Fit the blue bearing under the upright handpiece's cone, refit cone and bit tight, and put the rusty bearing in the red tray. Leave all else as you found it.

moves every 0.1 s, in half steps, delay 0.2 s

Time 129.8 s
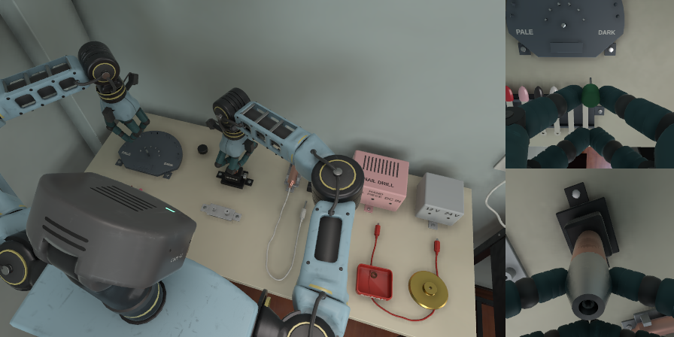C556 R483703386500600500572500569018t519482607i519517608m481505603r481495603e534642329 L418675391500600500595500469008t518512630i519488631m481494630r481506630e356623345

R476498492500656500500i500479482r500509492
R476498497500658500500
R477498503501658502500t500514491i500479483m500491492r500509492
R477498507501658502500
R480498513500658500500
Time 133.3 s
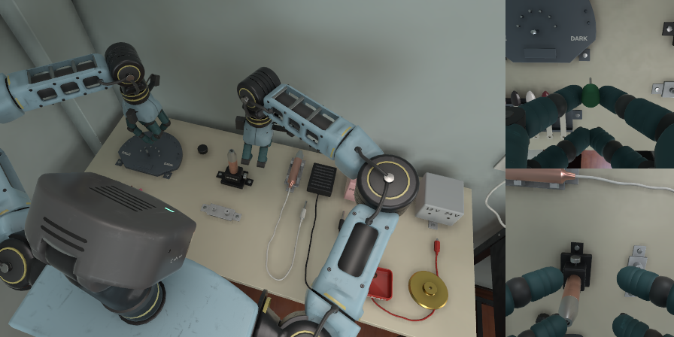C556 R504680374499600501496501400032t519476609i519524609m481523609r481476609e555628316 L436675389499600500595501469008t518512630i519489631m481495630r481506630e369617352

R630476407497388499500 L647502481t500484493i500525487m500523486r500477486
R609480424497412499500 L647504481t500482491i500527484m500526483r500474483
R581486443497436499500 L641508482t500481491i500528483m500527482r500473482
R548492467 L624514484t500482491
L599520488e594508508
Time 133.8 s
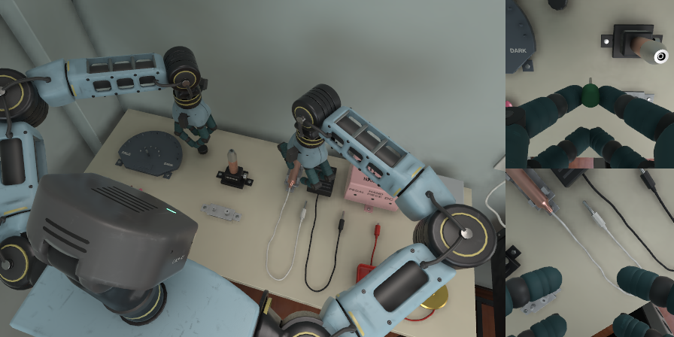C556 R527675357499600501562501421033t519476610i519524609m481523609r481476609e573631296 L465676386499600500595501470007t518512630i519489630m481495630r481505630e394613359

L563524491
R500498496499498498500 L531524495
hold
Lt500486493i500523487m500521487r500479487
L499502498t500492497i500514493m500513493r500487493
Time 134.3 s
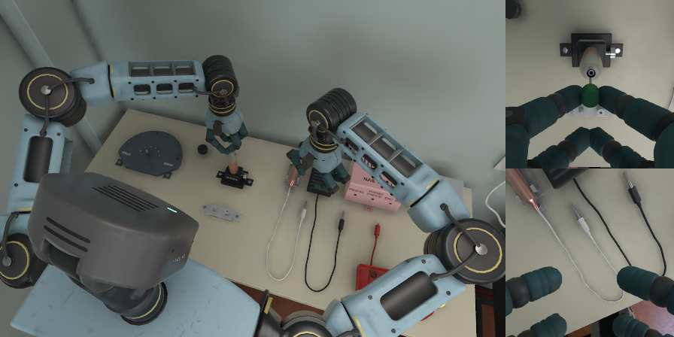C556 R531675355499600500568500426033t519476610i519524609m481523609r481476609e575631294 L479681385499600500595500469007t518511630i519489630m481495630r481505630e407615360

Lt500493497i500513494m500511494r500489494
hold
Lm500512494r500488494
hold
R496498500 L496498500
hold
R496498500 L496500500
hold
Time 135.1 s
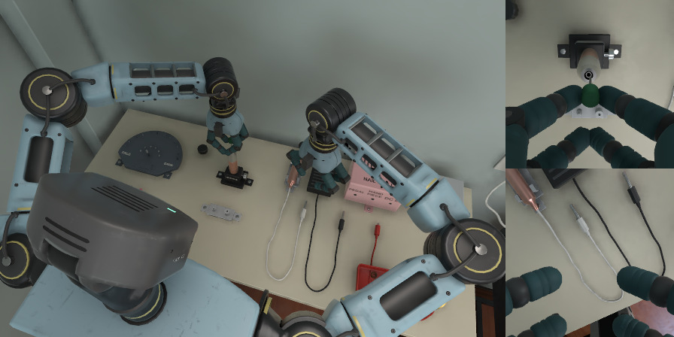C556 R530675355500600500568500426033t519476610i519524609m481523609r481476609e574631294 L479681385500600500595500470008t518512630i519488630m481494630r481506630e407615360

hold
L496498497
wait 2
L497502499
L499504498
L499506498
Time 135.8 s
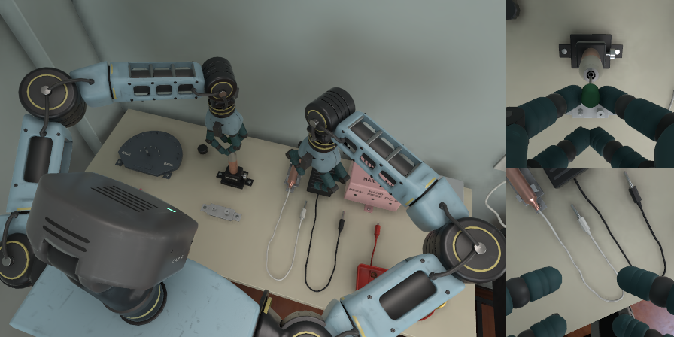C556 R530675355500600500568500426033t519476610i519524609m481523609r481476609e574631294 L478681385500600500595500470008t518512630i519488630m481494630r481506630e406615360

L499506498
hold
L497502499
hold
hold
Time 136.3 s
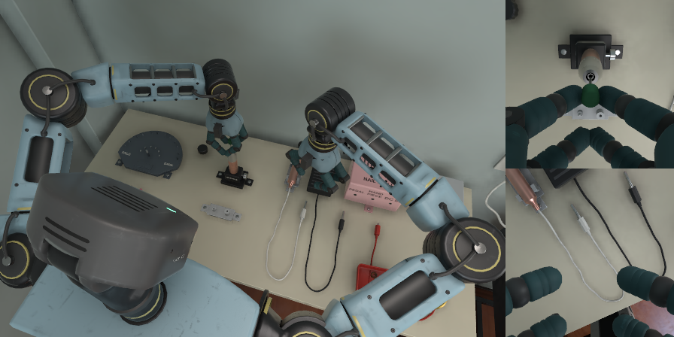C556 R530675355500600500568500426033t519476610i519524609m481523609r481476609e574631294 L478682385500600500595500470008t518512630i519488630m481494630r481506630e406615361

hold
L499502498
L499506498
L499510498
L499512498
L498512496
L496510497
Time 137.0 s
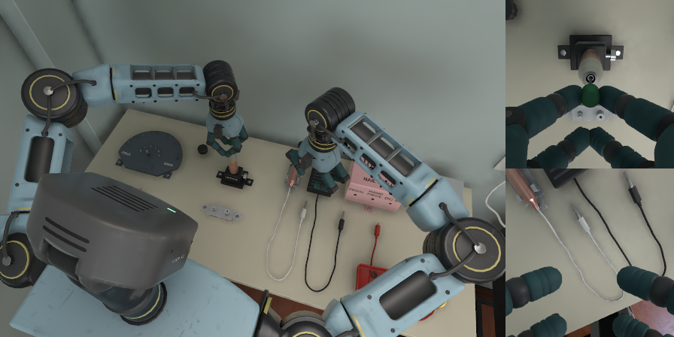C556 R530675355500600500568500426033t519476610i519524609m481523609r481476609e574631294 L478684385500600500595500470008t518512630i519488630m481494630r481506630e407616361

L496508497
hold
hold
hold
hold
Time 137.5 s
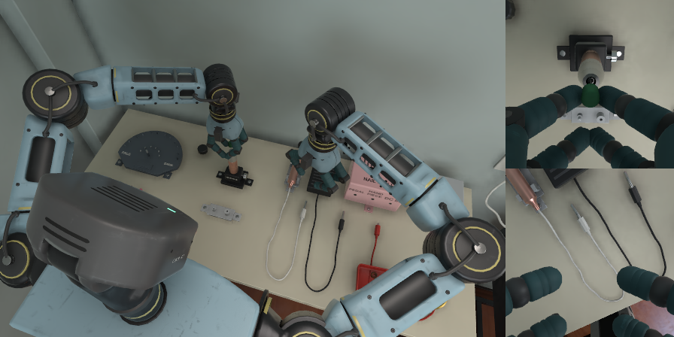C556 R530675355500600500568500426033t519476610i519524609m481523609r481476609e574631294 L478685385500600500595500470008t518512630i519488630m481494630r481506630e406617361

L499504498t500490496i500517492m500515492r500485492
L499510498t500484493i500525486m500523486r500477486
L499514498i500526485m500524485r500476485
L499512498t500484492
L497508499r500476485
L497506499t500482491i500529483m500527482r500473482
L497506499t500479489i500534478m500531477r500469477
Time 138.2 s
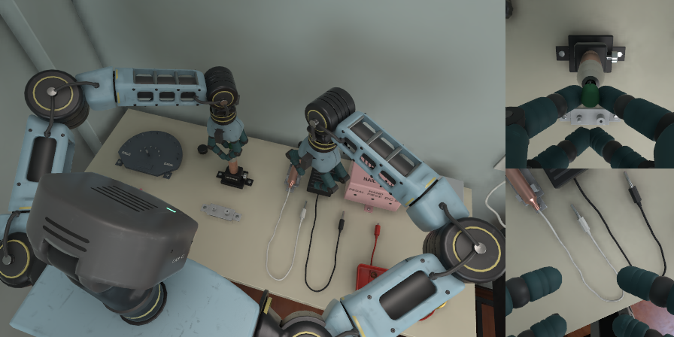C556 R530675355500600500568500426033t519476610i519524609m481523609r481476609e574631294 L478687385500600500595500470007t518511630i519489630m481495630r481505630e407617361

R497500499 Lt500475485i500538472m500535471r500465471
Lt500472483i500541467m500538466r500462466
Lt500470480i500544461m500541460r500459460
Lt500467477i500546455m500543454r500457454
hold
L497502499
L497500499
L497498499
L497496499
hold
Lt500469479i500545459m500542458r500458458
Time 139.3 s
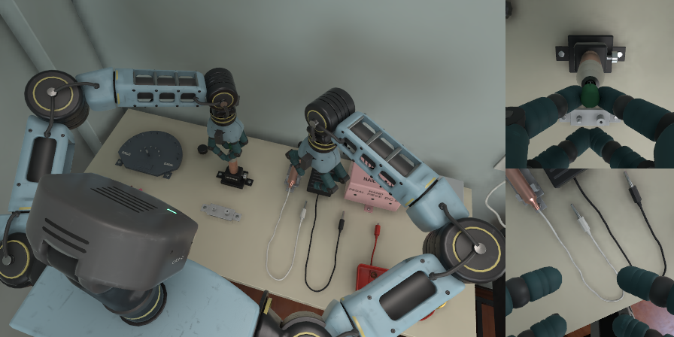C556 R530675355500600500568500426033t519476610i519524609m481523609r481476609e574631294 L478688385500600500595500470005t518511629i519489630m481496629r481504629e407617362

L497496499t500473484i500540468m500538467r500462467
Lt500478488i499535476m500532475r500468475
Lt501480489i499533478m500531477r500469477
Lt501476486i499537472m500535472r500465472
Lt500480489i499532479m500530478r500470478
Lt500493497i500512495m500511494r500489494
Lt499501500i500499500m500499500r500501500
Lt500503500i500497500m500497500r500503500
Lt500504500i500495500m500495500r500505500
Lt500517501i500484500m500481501r500519501
L499500498i500486500m500481501r500519501
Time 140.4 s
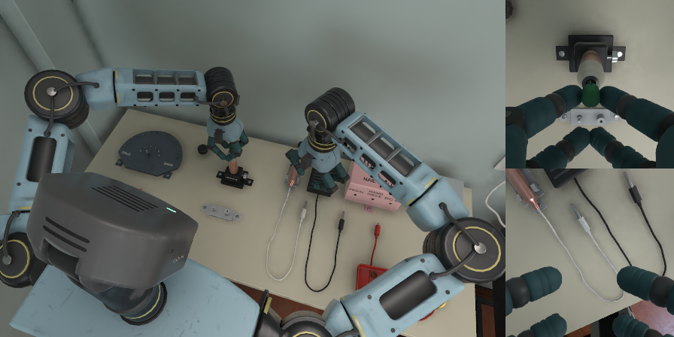C556 R530675355500600500568500426033t519476610i519524609m481523609r481476609e574631294 L478687385500600500595500470012t518514630i519486631m481492630r481508630e407617361

Lt500509501
Lt500501500i500496500
Lm500497500r500503500
Lm500498500r500502500
L497494499
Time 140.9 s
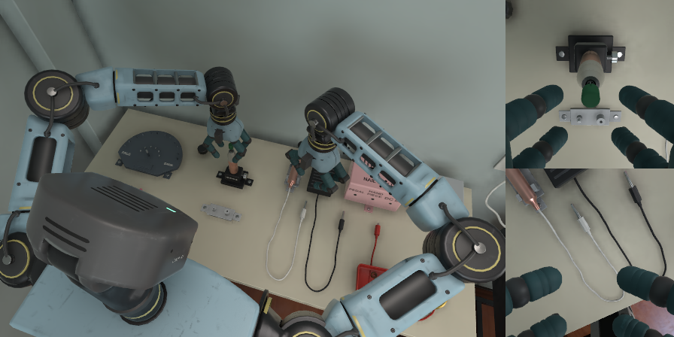C556 R530675355500600500568500426033t519476610i519524609m481523609r481476609e574631294 L478687385500600500595500470040t518528631i519472631m481473631r481527631e407617361

L497484499
L497462499
L494440496
L473418496
L447406493
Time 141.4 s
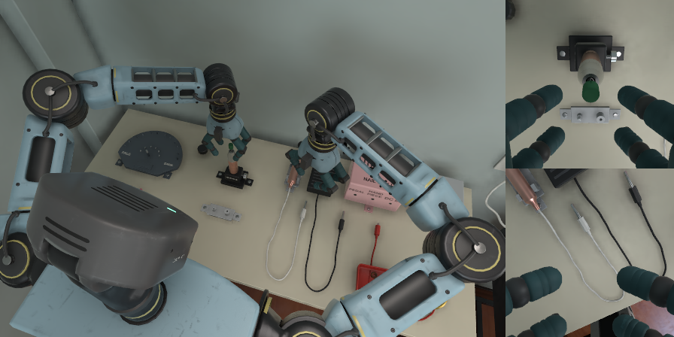C556 R530675355500600500568500426033t519476610i519524609m481523609r481476609e574631294 L478683385500600500595500469040t518528631i519472631m481472631r481528631e406616361

L414412490e420464476
L388428488e398472471
Re498494501 L373442484e387482468
L371452485
L388460488
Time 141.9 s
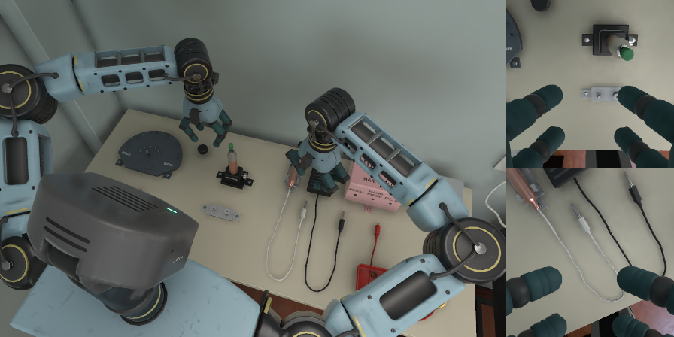C556 R530675355500600500568500426033t519476610i519524609m481523609r481476609e574631294 L462667383501600501595500469040t518528631i519472631m481472631r481528631e390610356

L413470488
L446482492
L473492496
hold
hold
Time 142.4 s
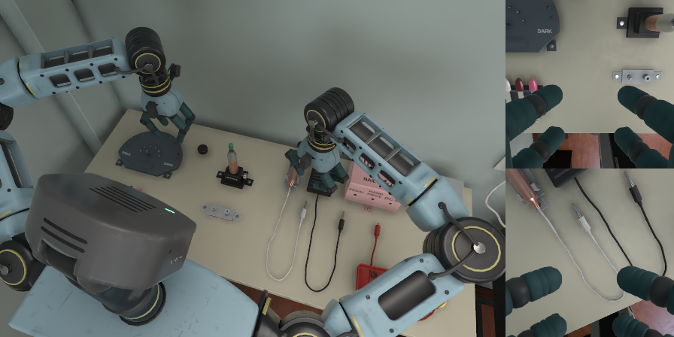C556 R530675355500600500568500426033t519476610i519524609m481523609r481476609e574631294 L446661382501600500595500469040t518528631i519472631m481472631r481528631e376610351

hold
hold
hold
hold
hold
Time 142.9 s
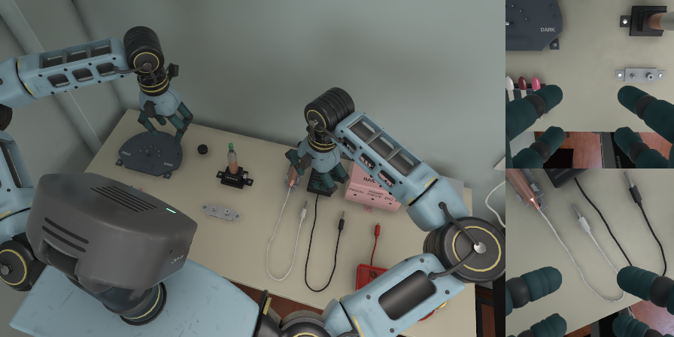C556 R530675355500600500568500426033t519476610i519524609m481523609r481476609e574631294 L446661382500600500595500469040t518528631i519472631m481472631r481528631e376610351

hold
hold
hold
hold
hold
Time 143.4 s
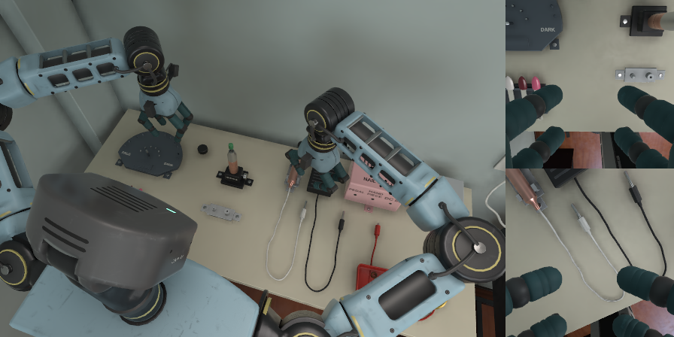C556 R530675355500600500568500426033t519476610i519524609m481523609r481476609e574631294 L446661382500600500595500469040t518528631i519472631m481472631r481528631e376610351

done
